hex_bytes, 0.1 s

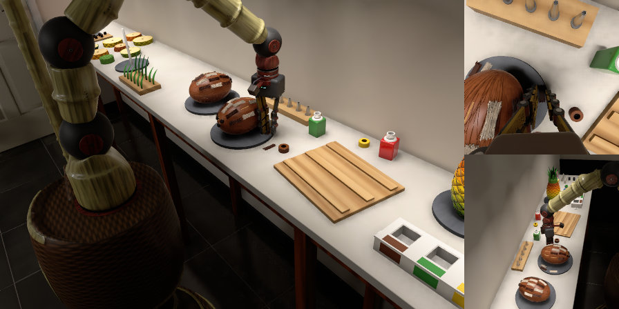R 53 627 1080, -3 100 3, 84 4 -55, 18. Base. Camera 1510, -6 55 83, 99 11 0

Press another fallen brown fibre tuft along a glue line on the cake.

800800800800800800EED800800800
